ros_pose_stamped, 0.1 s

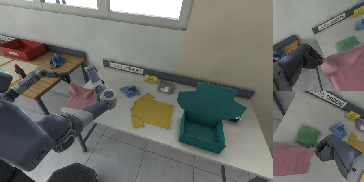R 617 -18 150, -26 24 -94, 92 -24 -31, 0, tips 15 43 122, 21 55 124, 4 54 125, -12 51 122, -27 53 109. L 614 249 149, 16 -26 -95, -99 0 -17, 0, tips 15 -40 125, 22 -51 126, 4 -49 126, -12 -47 122, -28 -49 109. Base. Camera -116 -610 923, 71 23 -66, 33 -94 4
right_pose: {position: {x: 0.6167, y: -0.0185, z: 0.1498}, orientation: {x: -0.788, y: -0.589, z: 0.029, w: 0.177}}
right_gripper: {position: 0.0000}
right_thumb: {thumb_x: 0.0147, thumb_y: 0.0427, thumb_z: 0.1223}
right_index: {index_x: 0.0211, index_y: 0.0546, index_z: 0.1244}
right_middle: {middle_x: 0.0042, middle_y: 0.0536, middle_z: 0.1245}
right_ring: {ring_x: -0.0122, ring_y: 0.0506, ring_z: 0.1220}
right_little: {little_x: -0.0274, little_y: 0.0526, little_z: 0.1092}
left_pose: {position: {x: 0.6140, y: 0.2493, z: 0.1489}, orientation: {x: 0.692, y: -0.705, z: 0.151, w: 0.035}}
left_gripper: {position: 0.0000}
left_thumb: {thumb_x: 0.0146, thumb_y: -0.0403, thumb_z: 0.1251}
left_index: {index_x: 0.0218, index_y: -0.0513, index_z: 0.1259}
left_middle: {middle_x: 0.0041, middle_y: -0.0485, middle_z: 0.1262}
left_ring: {ring_x: -0.0121, ring_y: -0.0470, ring_z: 0.1215}
left_little: {little_x: -0.0279, little_y: -0.0486, little_z: 0.1092}
base: {forward: 0.0000, left: 0.0000, turn_left: 0.000}

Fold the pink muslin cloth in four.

right_pose: {position: {x: 0.6233, y: -0.0190, z: 0.1391}, orientation: {x: -0.788, y: -0.589, z: 0.028, w: 0.177}}
right_gripper: {position: 0.0001}
right_thumb: {thumb_x: 0.0153, thumb_y: 0.0450, thumb_z: 0.1216}
right_index: {index_x: 0.0209, index_y: 0.0521, index_z: 0.1235}
right_middle: {middle_x: 0.0042, middle_y: 0.0544, middle_z: 0.1245}
right_ring: {ring_x: -0.0122, ring_y: 0.0506, ring_z: 0.1221}
right_little: {little_x: -0.0273, little_y: 0.0525, little_z: 0.1092}
left_pose: {position: {x: 0.6203, y: 0.2497, z: 0.1379}, orientation: {x: 0.692, y: -0.705, z: 0.152, w: 0.033}}
left_gripper: {position: 0.0004}
left_thumb: {thumb_x: 0.0157, thumb_y: -0.0515, thumb_z: 0.1217}
left_index: {index_x: 0.0206, index_y: -0.0433, index_z: 0.1230}
left_middle: {middle_x: 0.0044, middle_y: -0.0445, middle_z: 0.1242}
left_little: {little_x: -0.0279, little_y: -0.0485, little_z: 0.1092}
base: {forward: 0.0002, left: 0.0002, turn_left: 0.000}
